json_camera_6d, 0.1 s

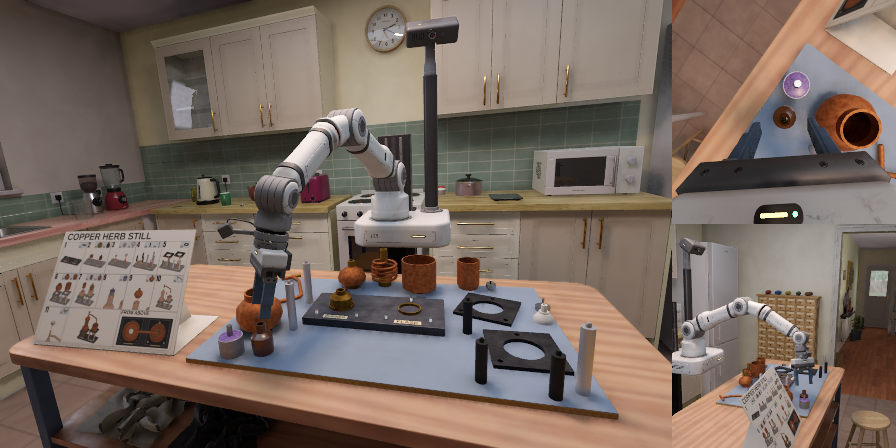R -151 163 686, -16 98 10, -41 -16 90, 66. Base. Camera 402, -7 -98 -20
{"arm": {"position": [-0.151, 0.163, 0.686], "rotation": [-0.899, -0.104, -0.425, -0.406, -0.162, 0.899], "gripper": 0.066}, "base": [0.000, 0.000, 0.000]}

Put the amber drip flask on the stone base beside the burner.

{"arm": {"position": [-0.150, 0.174, 0.688], "rotation": [-0.900, -0.114, -0.421, -0.403, -0.157, 0.902], "gripper": 0.066}, "base": [0.000, 0.000, 0.000]}
